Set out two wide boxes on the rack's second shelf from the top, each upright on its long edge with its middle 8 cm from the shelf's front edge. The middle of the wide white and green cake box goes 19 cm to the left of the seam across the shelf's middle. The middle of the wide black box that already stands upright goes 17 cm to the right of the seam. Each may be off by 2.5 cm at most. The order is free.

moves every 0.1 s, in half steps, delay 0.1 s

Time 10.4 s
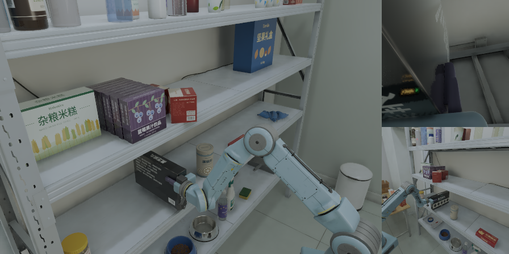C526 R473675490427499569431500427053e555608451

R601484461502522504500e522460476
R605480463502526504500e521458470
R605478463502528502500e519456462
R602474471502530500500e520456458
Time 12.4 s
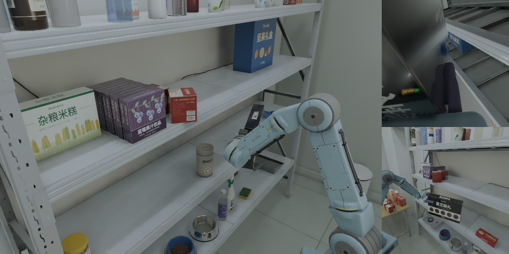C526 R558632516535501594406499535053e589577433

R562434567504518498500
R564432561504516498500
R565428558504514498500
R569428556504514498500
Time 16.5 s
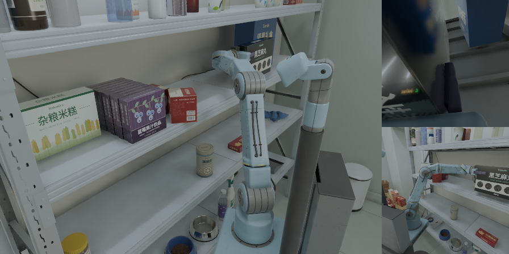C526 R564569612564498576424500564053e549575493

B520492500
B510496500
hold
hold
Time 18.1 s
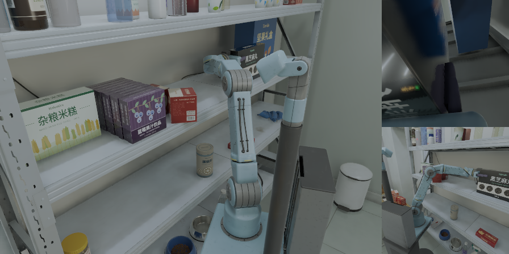C526 R556575618564497576424500564053e540575499

hold
R500498500502500498500
hold
hold
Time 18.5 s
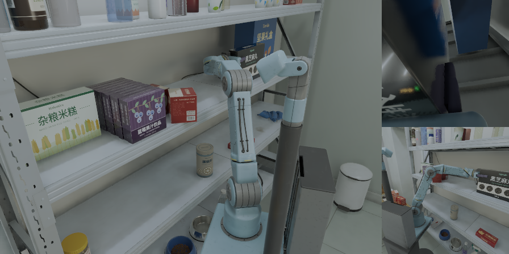C526 R556575618564496576424501564053e540575499

hold
R500502500498500502519
hold
hold
hold
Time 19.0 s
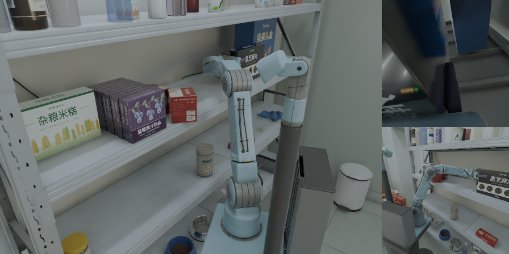C526 R556576618564497577423501564061e540575499

R500500498
R487500489498500502500
R470498477498500504500
R452496456
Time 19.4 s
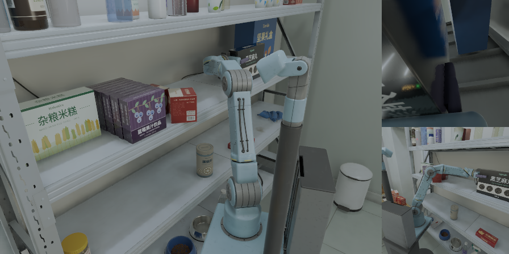C526 R555576617564498577423501564072e540575499

R441496441500500500500
R438486433503498492500
R440476433508494481500
R451470444514490473500
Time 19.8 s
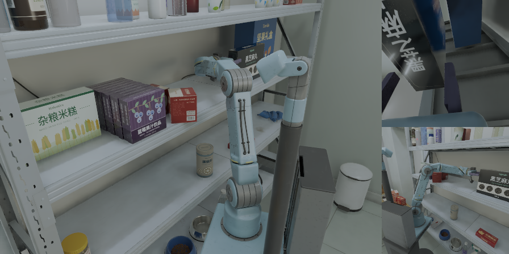C526 R543574606564496577423501564072e538572490

R462468459515488471500
R467468467517488468500
R467466465519488468500
R469468463519488468500
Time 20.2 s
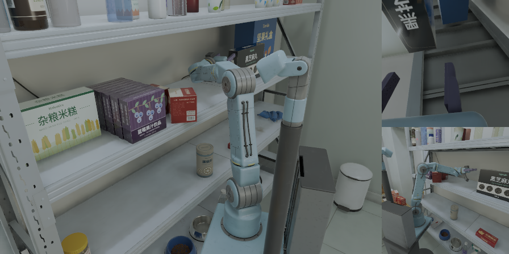C526 R534567596554475580419512558072e539569481

R467468463517488466500
R465470463519488466500
R465472463519488468500
R465474463519488468500
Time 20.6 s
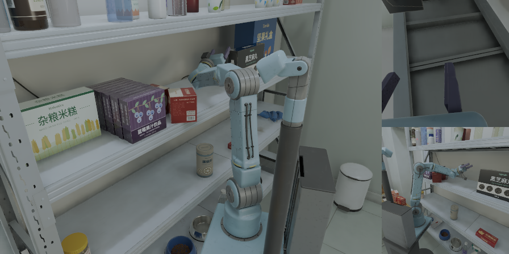C526 R526560587537452580419525553072e540568475

R462474461519488468500
R462476459519486468500
R462478459519486468500
R462480459519488470500
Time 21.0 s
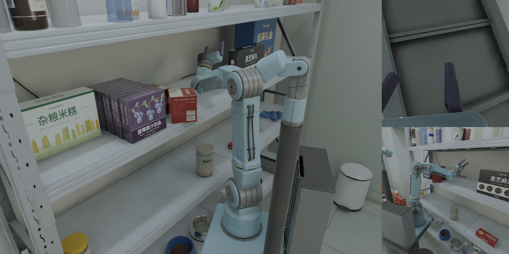C526 R518555579516435574421537549072e542567469

R460480457521488470500
R460482457521488468500
R462484457521490468500
R460486455521490468500
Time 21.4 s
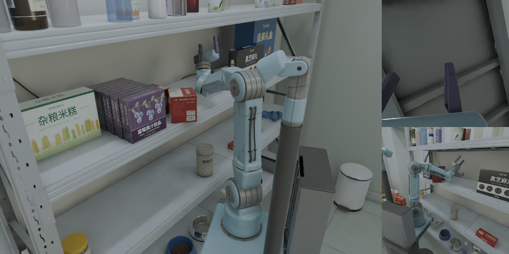C526 R508550569489423563428550549072e544567465

R458488456519488470500
R456490454521488468500
R456490454521488468500
R456492454521488470500
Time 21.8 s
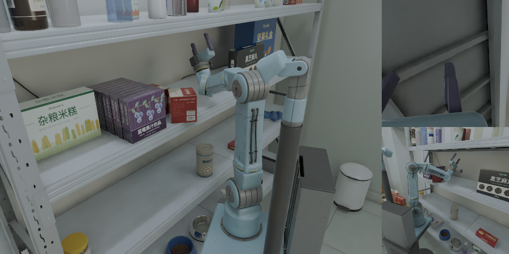C526 R500548560469420551436557551072e545567462

R456494454521488470500
R454496454521488468500
R456496454521490468500
R454496454521490468500
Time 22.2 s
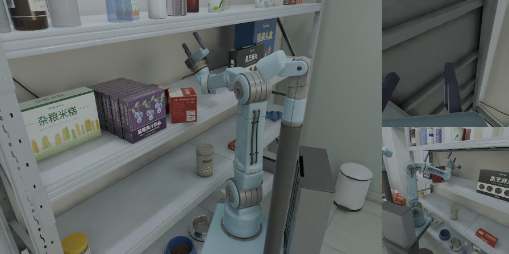C526 R490547550446423534445563555072e546567459

R452498454521488470500
R450500454521488470500
R450502454521490470500e493500489
R448502452521490468500
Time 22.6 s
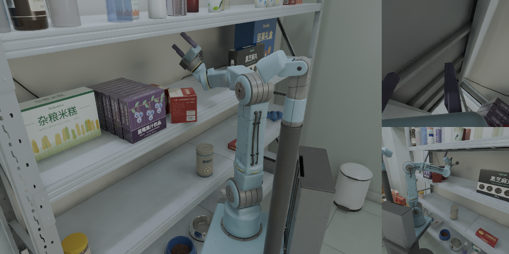C526 R479546541427434518456565561072e546567457

R446504455521490468500
R446506453521490470500
R443508451523490470500
R441510449523490470500
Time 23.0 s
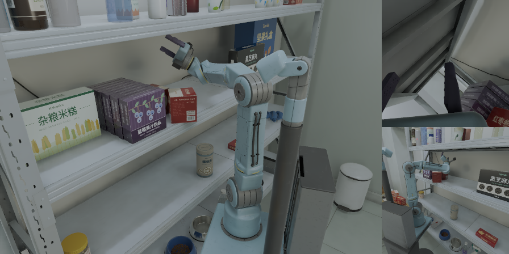C526 R467547530412452502467564569072e545567455

R441512451522490472500
R437514445524490472500
R435516442526490472500
R437518441526490472500
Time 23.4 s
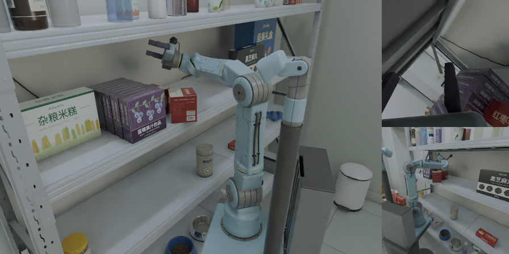C526 R454550519404473489475558578072e544567455

R436520439526490472500
R436522439526488474500
R437522441526488476500
R439522445528488477500
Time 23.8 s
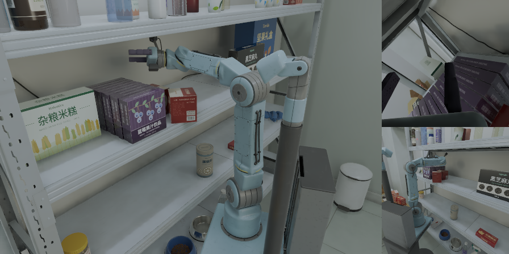C526 R439554506403497478479546586072e543567458

R439522443530488481500
R441520447531486483500
R444518453531484485500
R446518459533482487500
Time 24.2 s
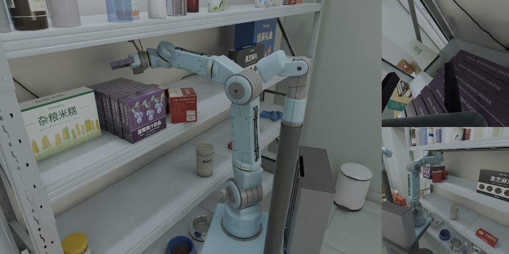C526 R426559494406518470476530592072e539567464

R446516463533482491500
R453514470530484493500
R462512475526486496500
R472508482520490496500
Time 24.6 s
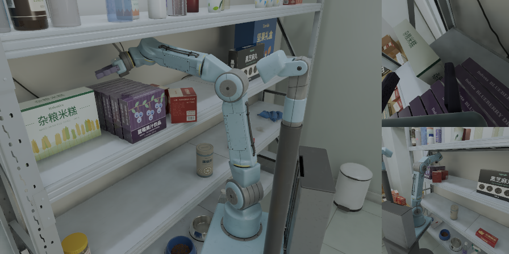C526 R414563486413533464466510593072e530569474

R481506490514492499500
R490504495
hold
hold
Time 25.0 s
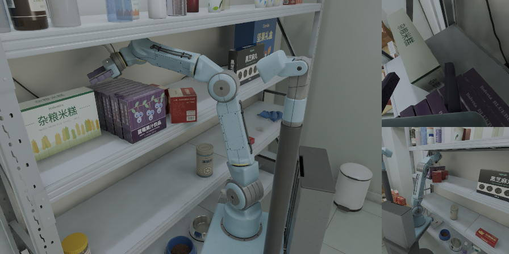C526 R409564483416539463460500592072e525570478

hold
hold
hold
R502500498
hold
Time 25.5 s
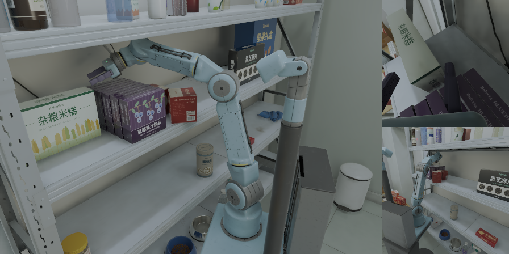C526 R409564483416539463460500592072e525570478

hold
hold
R498504498506498499500e497502510
R498510496512494499500
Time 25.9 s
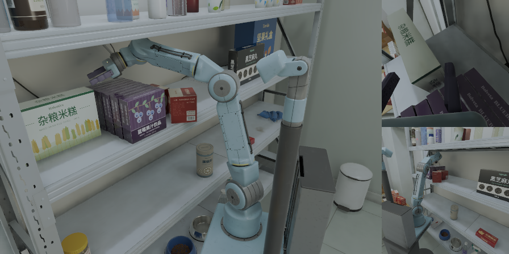C526 R409564483416539463460500592072e526570478

R498516498516494499500
R496518496518492498500
R495518494520492498500
R496518496518492498500
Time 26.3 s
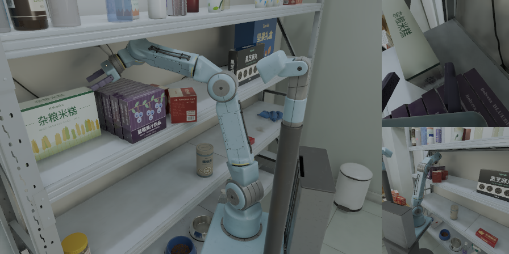C526 R409568482418545464455489588072e525571479

R497516494518492498500
R497516494518494498500
R491514491514496499500
R485510485508496499500
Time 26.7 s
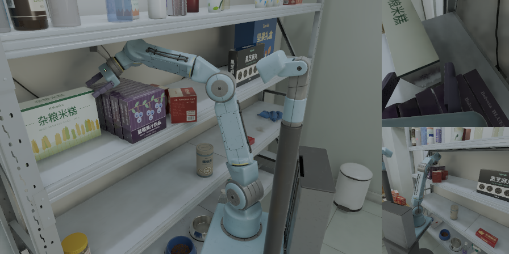C526 R408571481421550466450478584072e523571479

R481506486
R480502484
R482500481
R486500483
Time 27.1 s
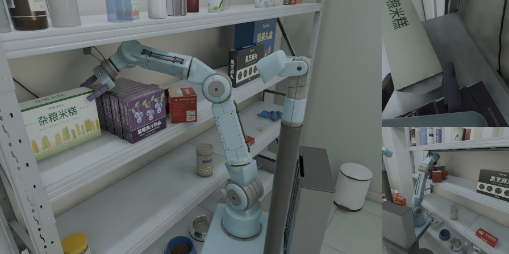C526 R404572477421551466449476582072e520572480

R497500488498506498500
R507502489494512497500
R517502484489518493500
R522504480485520491500
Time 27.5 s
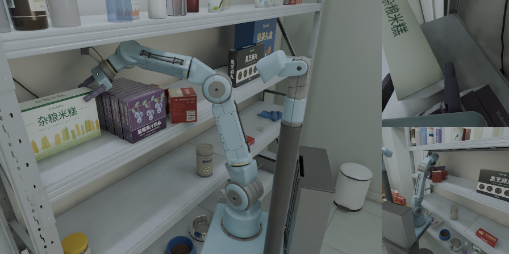C526 R404572475420552469453479586072e520572478

R526504476481524492500
R532504473481526492500
R535502467481526492500
R537502463483526493500
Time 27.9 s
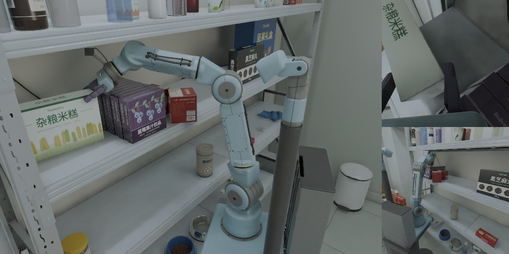C526 R410573470418553477469493595072e527569470

R533502463490526497500
R529502465496524498500
R522500472498518500500
R514500479498512500500
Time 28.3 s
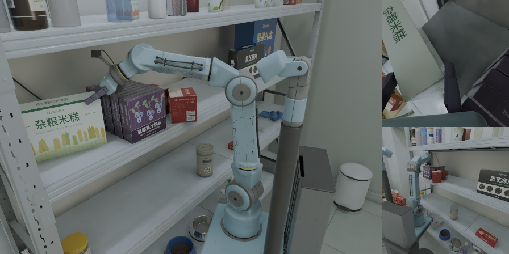C526 R417573463416554489487500599072e537567461

R507500489500506500500
R502500496
hold
hold
R496502498500492500500
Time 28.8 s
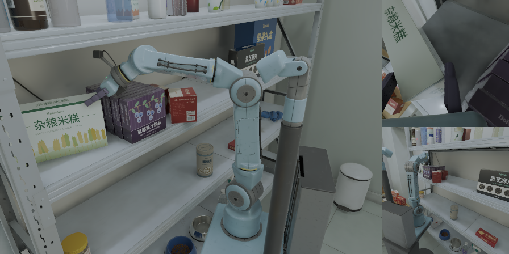C526 R418573461416554492491500600072e539567458

R496502496500482498500
R493502495502472498500
R493502493502468500500
R493502495500468500500
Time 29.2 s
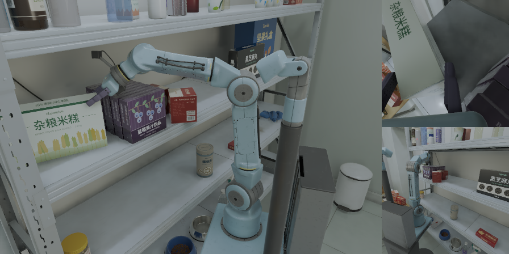C526 R418573460418554482478500598072e537567461

R493502495500472500500
R494502497500476500500
R498502496500482500500
hold
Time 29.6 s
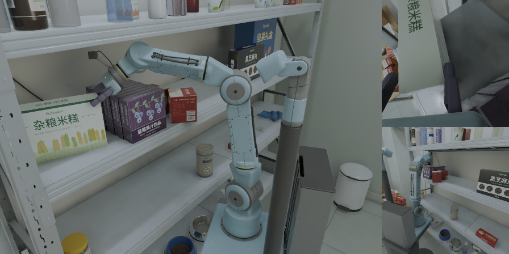C526 R416574459424554465458500591072e533568465

R500500500
hold
R500500500500500500490
hold
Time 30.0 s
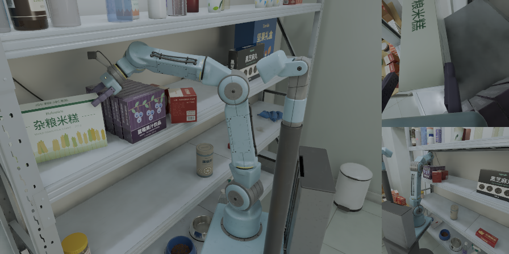C526 R416574459425554462454500589072e532568466

R500500500
hold
R502500498500504500500
R504500496500510500500
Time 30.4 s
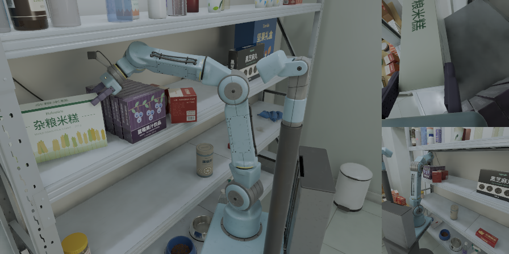C526 R416574459425554462454500589062e532568466

R509500485500518500500
R516500473500524498500
R523500460500528498500
R526500450500530500500
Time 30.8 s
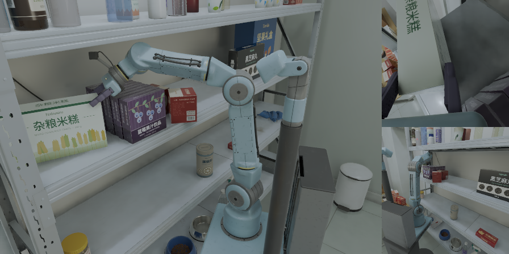C526 R418574456421555471465500594063e536567462

R525500446498530500500
R521500446498530500500
R518500450498528500500e522502458
R515500461498524500500e516504452
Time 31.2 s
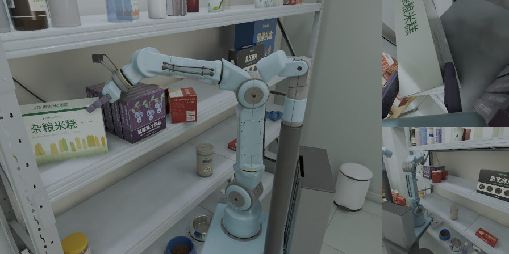C526 R423574445417555489487500599064e544567454

R511500465500520500500e509506447
R507500469500514500500e506506451
R504502476500512500500e502506458
R501502486500508500500
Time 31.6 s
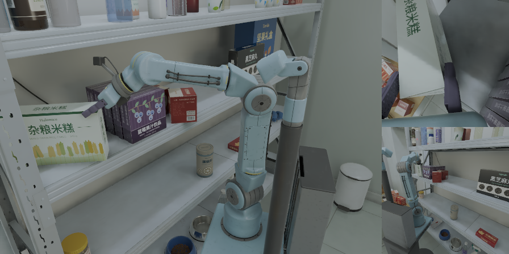C526 R426573438416555502502500600063e546568444

R499502494
hold
hold
R498502500500502500509
hold
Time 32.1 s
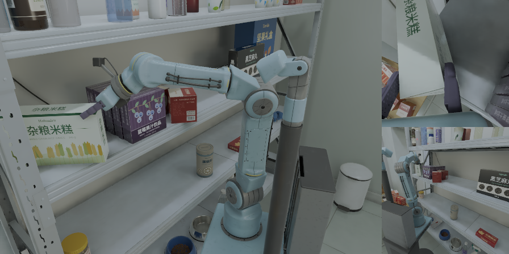C526 R426573436416555505505500600063e546569440

hold
R500502500500500500500
hold
hold
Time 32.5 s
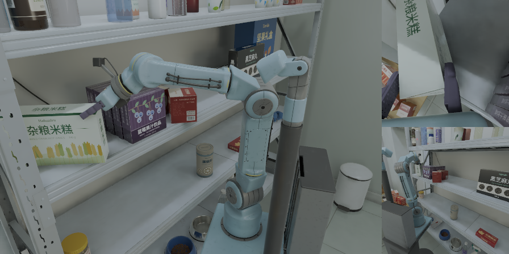C526 R426574436416554505506500600063e546569440

hold
R498502502500498504500
R499502506501494512500
R497504510500492520500e523504488
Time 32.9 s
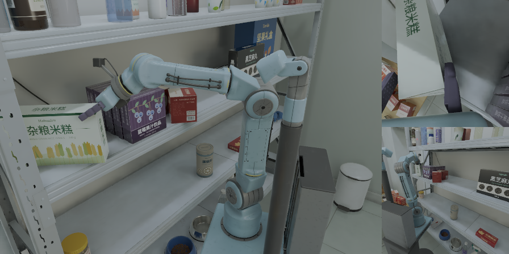C526 R426574436416554505505500600072e547569440

R495508512500492524500e527504486
R491516509500492528500e524502494
R484524505499494532500e516500505
R480530504499496534500e508496519
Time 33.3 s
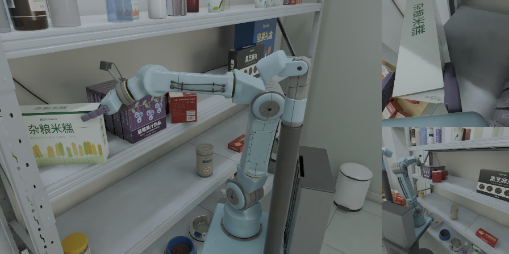C526 R425576438408538499499500600072e552569438

R480532502499498532500
R484532501499500530500
R484530499498500526500
R486524497500500520500
